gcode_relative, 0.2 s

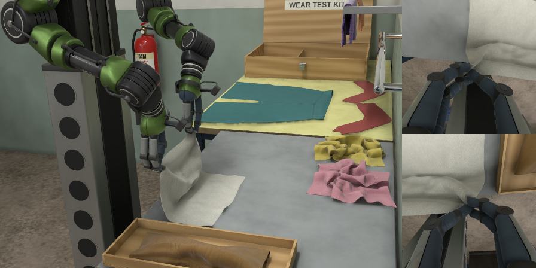R 144 -165 929, -4 0 -100, -1 -100 0, 0, tips 0 -5 141, 12 6 144, -12 6 144. L 153 68 946, -3 0 -100, -1 -100 0, 0, tips 0 6 145, 12 -6 147, -12 3 145. Base. Camera 628 -1185 1405, -32 89 -34, 95 32 -5

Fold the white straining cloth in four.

T1 G91 G1 X-2.3 Y0.3 Z-12.5 A0.0 B3.9 C0.0 S0.0
T2 G91 G1 X0.9 Y0.1 Z-13.7 A-0.1 B3.7 C-0.2 S0.0
